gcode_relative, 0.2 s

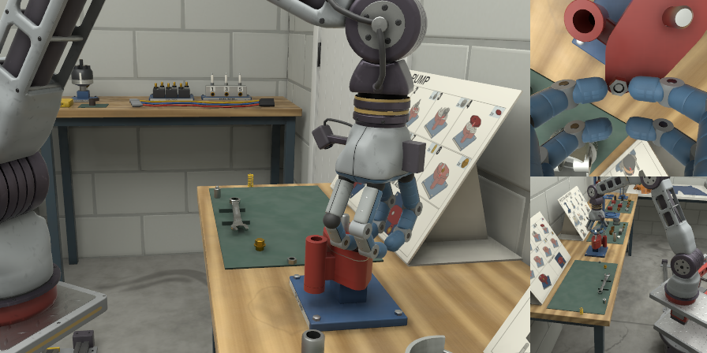R 370 -577 96, 0 0 -100, 95 -31 0, 15, tips 19 -15 131, 18 16 131, -18 13 130, -18 -13 130. Camera -215 -723 343, 87 42 -26, 44 -90 2

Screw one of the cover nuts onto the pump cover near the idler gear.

G91 G1 X7.1 Y0.2 Z0.2 A0.0 B0.0 C25.0 S14.6
